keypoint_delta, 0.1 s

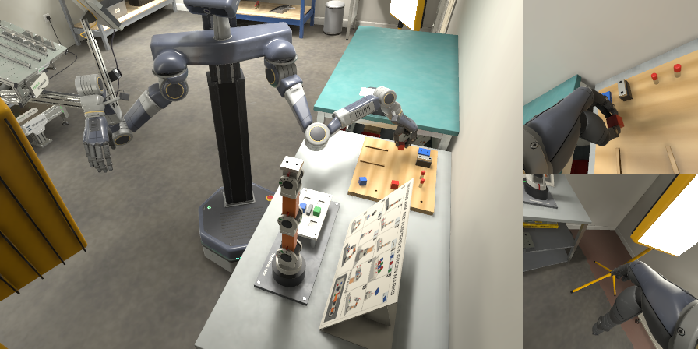R -533 714 898, 0 100 0, 18 0 -98, 96, tips 15 -12 123, 21 106 124, 4 106 125, -13 107 122, -28 104 102. L 553 878 1139, -1 100 -2, -100 -1 7, 18, tips 15 -28 124, 24 -60 126, 6 -62 125, -10 -42 57, -22 -42 52. Base. Camera 972, -2 67 74, 100 3 0

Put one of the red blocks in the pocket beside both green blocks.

R500500500500499501500499501 L464493465510499498481500498t501488497i499507498m500504498r499499499l500500499 B500500500
